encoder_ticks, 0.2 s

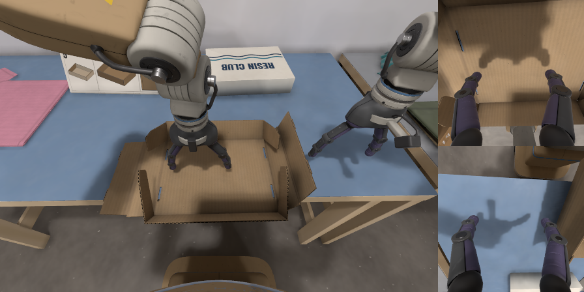R joints 133 39 -120 116 -72 25 71, 369 -283 885, 0 2 -100, -3 100 2, 116, tips 0 -68 148, 0 65 150. L joints 122 -3 -112 98 -63 24 -78, 359 49 844, 1 0 -100, 2 -100 0, 118, tips 0 71 147, 0 -64 150. Torso joints 374. Base. Head 0 52. Camera 112 -1 1235, 61 0 -79, 0 -100 0
3556,2489,680,3363,1224,2329,2861,116,0,-68,148,0,65,150,3438,2016,774,3158,1327,2326,1157,118,0,71,147,0,-64,150,374,0,0,2048,2049,2639

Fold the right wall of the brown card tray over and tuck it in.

3567,2495,664,3366,1249,2337,2862,121,0,-69,146,0,69,146,3479,2033,810,3162,1293,2372,1210,126,0,74,146,0,-74,147,373,0,0,2048,2049,2639
